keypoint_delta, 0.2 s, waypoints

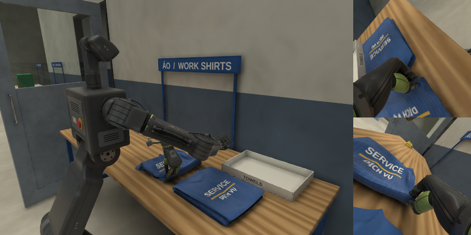R 112 562 1139, -20 95 25, -59 -32 74, 3, tips 15 30 123, 21 48 125, 4 48 126, -12 47 122, -28 49 109. L -57 568 980, -20 95 23, -63 -31 72, 2, tips 14 -33 125, 22 -50 126, 2 -50 125, -13 -48 122, -27 -49 109. Base. Camera 619, -1 26 96, 100 3 0

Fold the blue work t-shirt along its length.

R499500501499498502505502495t504536484i498479490m501489493r500500500l500501500 L500500500502501496497498503t506457479i497523488m503510494r500502499l499499500 B500500500
